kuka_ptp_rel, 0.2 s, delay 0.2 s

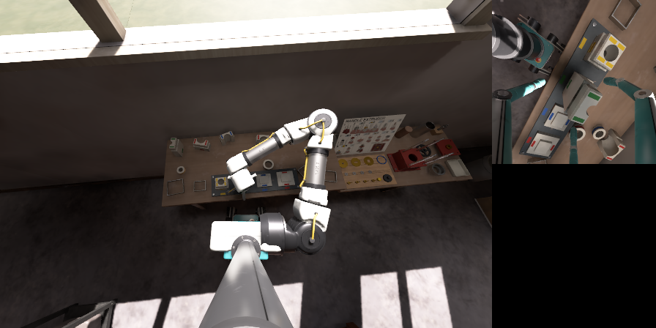R joints 107 15 -105 134 -97 76 -67, 275 19 139, 20 2 -98, 97 10 20, 137, tips 0 -74 200, 66 37 200, -66 37 200. Torso joints 400. Base. Camera 45 -4 1059, 36 1 -93, 1 -100 0

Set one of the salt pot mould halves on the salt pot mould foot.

PTP_REL {A1 0.75, A2 0.40, A3 0.91, A4 0.10, A5 1.31, A6 0.32, A7 -0.52}
GRIP(134.8)
